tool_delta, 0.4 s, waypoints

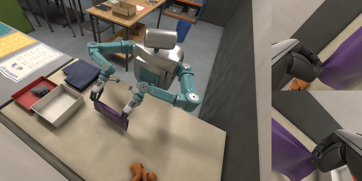R -211 730 481, -18 95 -27, -52 -32 -79, 4, tips 17 41 123, 21 60 125, 5 60 125. L -11 731 348, -18 95 -27, 52 32 79, 3, tips 17 -41 122, 21 -58 125, 5 -60 125. Base. Camera 1684, 6 79 61, 100 -7 0

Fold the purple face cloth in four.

R501532496491500500496t501518492i499485494m500493497 L499468496508500500497t501484493i500513495m500508497 B500500500
